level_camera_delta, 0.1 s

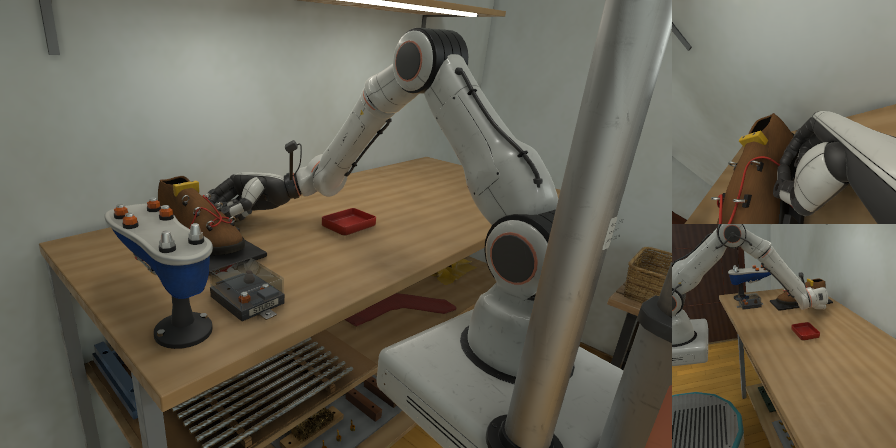R -279 393 1006, -67 42 -61, -68 -1 74, 0, tips 24 58 156, 26 76 157, 9 62 105, -14 57 94, -30 56 85. Base. Camera 445, 2 37 93, 100 -4 0

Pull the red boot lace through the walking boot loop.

R500499498500500500500t500503498i500498499m500500500r500500499l500500500 B500500500
